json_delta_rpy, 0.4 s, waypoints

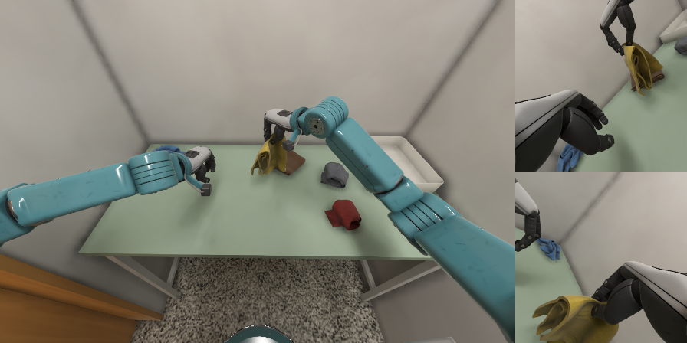R 624 -85 1018, 31 18 -93, 81 47 35, 3, tips 10 33 124, 21 48 125, 4 53 127. L 538 105 963, 26 -7 -96, -93 24 -26, 20, tips 15 -29 124, 21 -64 125, 4 -64 125. Base. Head -5 46. Camera 148 -7 1366, 69 -6 -72, -9 -100 0

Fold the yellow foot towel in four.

{"right": {"position": {"x": -29.8, "y": -60.8, "z": 13.2}, "rotation": {"roll": -3.0, "pitch": 5.9, "yaw": -7.0}, "grip": 0.00, "thumb": {"thumb_x": 9.7, "thumb_y": 34.4, "thumb_z": -14.7}, "index": {"index_x": -3.1, "index_y": -22.0, "index_z": -11.7}, "middle": {"middle_x": 1.2, "middle_y": -15.9, "middle_z": -9.0}}, "left": {"thumb": {"thumb_x": -0.2, "thumb_y": 0.7, "thumb_z": 0.4}, "index": {"index_x": 0.2, "index_y": -0.6, "index_z": 0.5}}, "base": {"forward": 0.1, "left": -0.1, "turn_left": 0.0}}
